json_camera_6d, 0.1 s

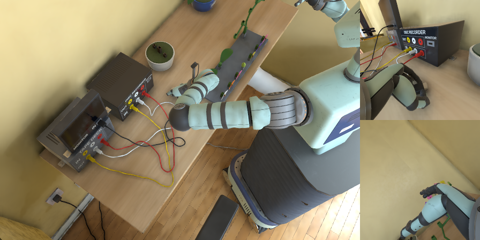R 440 -497 1212, -92 28 -27, -35 -90 25, 81, tips 13 -10 103, 18 89 104, 3 90 105. L -32 -133 1381, -34 -6 94, 81 -52 26, 9, tips 13 -22 91, 15 -51 94, 5 -38 52. Base. Camera 1182, 0 -45 -89
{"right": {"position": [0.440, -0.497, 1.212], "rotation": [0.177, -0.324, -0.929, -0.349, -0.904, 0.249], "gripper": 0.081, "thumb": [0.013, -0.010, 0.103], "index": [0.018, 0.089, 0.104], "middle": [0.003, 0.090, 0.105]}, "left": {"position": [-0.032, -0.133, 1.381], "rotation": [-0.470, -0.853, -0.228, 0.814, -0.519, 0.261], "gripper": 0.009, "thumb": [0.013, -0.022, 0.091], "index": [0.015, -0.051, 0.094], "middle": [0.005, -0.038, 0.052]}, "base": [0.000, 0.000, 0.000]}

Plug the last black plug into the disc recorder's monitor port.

{"right": {"position": [0.439, -0.498, 1.212], "rotation": [0.178, -0.324, -0.929, -0.349, -0.904, 0.248], "gripper": 0.081, "thumb": [0.013, -0.010, 0.103], "index": [0.018, 0.089, 0.104], "middle": [0.003, 0.090, 0.105]}, "left": {"position": [-0.033, -0.130, 1.388], "rotation": [-0.471, -0.852, -0.229, 0.813, -0.520, 0.260], "gripper": 0.000, "thumb": [0.013, -0.026, 0.089], "index": [0.016, -0.042, 0.089], "middle": [0.005, -0.038, 0.053]}, "base": [0.000, 0.000, 0.000]}
